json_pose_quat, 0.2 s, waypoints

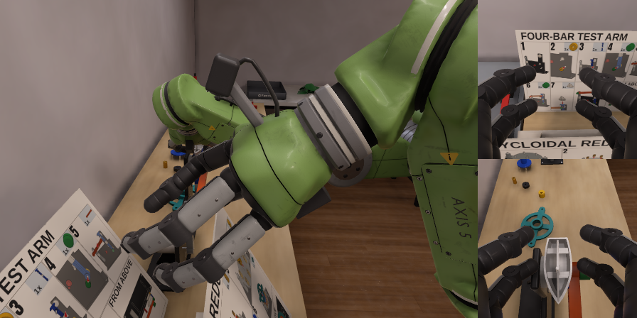R 593 -317 1080, 2 -81 -58, -100 -3 0, 42, tips 18 -29 147, 18 29 146, -18 28 146, -18 -28 146. L 541 216 1197, 79 0 -61, 0 -100 0, 40, tips 18 28 146, 18 -28 147, -18 -28 146, -18 27 146. Base. Camera 471 467 1375, 3 -92 -39, -100 -4 3
{"right": {"position": [0.593, -0.317, 1.080], "rotation": [0.320, 0.638, -0.620, 0.326], "gripper": 0.042, "thumb": [0.018, -0.029, 0.147], "index": [0.018, 0.029, 0.146], "middle": [-0.018, 0.028, 0.146], "ring": [-0.018, -0.028, 0.146]}, "left": {"position": [0.541, 0.216, 1.197], "rotation": [0.001, 0.897, 0.003, 0.442], "gripper": 0.040, "thumb": [0.018, 0.028, 0.146], "index": [0.018, -0.028, 0.147], "middle": [-0.018, -0.028, 0.146], "ring": [-0.018, 0.027, 0.146]}, "base": [0.000, 0.000, 0.000]}

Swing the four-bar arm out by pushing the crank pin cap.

{"right": {"position": [0.593, -0.306, 1.096], "ring": [-0.018, -0.029, 0.146]}, "left": {"thumb": [0.018, 0.028, 0.147], "ring": [-0.018, 0.028, 0.147]}}
